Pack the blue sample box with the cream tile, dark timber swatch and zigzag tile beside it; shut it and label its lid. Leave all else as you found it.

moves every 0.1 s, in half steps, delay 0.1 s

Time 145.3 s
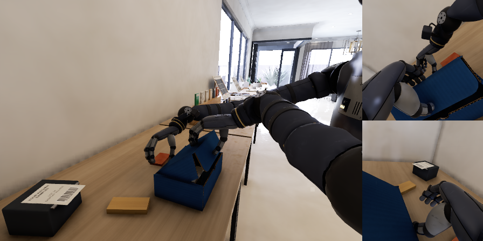C516 R483579396498584446412473461050t515515624i521579625m504579625r488580621l472582609e580542455 L519561386471595513587532462054t514489624i521421625m504420625r488420621l473418609e551531289

L492530503500500500500t501490499
Rt501499500 L500530500503500506500e507514495
L504530497503500508500i500502500r500499500e508514490
L506526497503500508500r500499500
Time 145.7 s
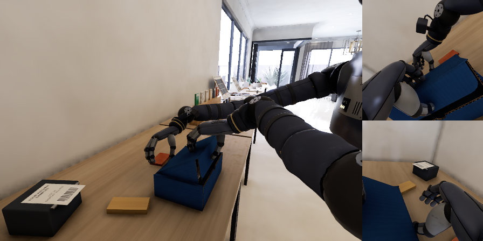C516 R483579396498584446412473461049t514515624i521579625m504579625r488580621l472582609e580542455 L518566386469594514586534462052t514489624i521423625m504421625r488425621l473424609e552534289

L506522497503500506500
Rt502498500 L507520495
L509516494497500494500
L508512497494500489500t501494500
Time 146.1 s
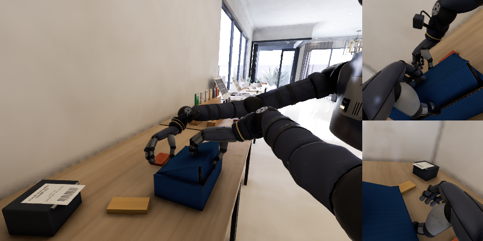C516 R483579396498584446412473461049t515515624i521579625m504579625r488580621l472582609e580542455 L520569386465592516585538463052t515488624i521422625m504419625r488424621l473424609e554536287

L508510497493500483500t500495500i500502500
L508512497490500479500m500505499
L508512497490498477500t500494500i500504500m500506499
L506514497490500479500m500505500l500501500
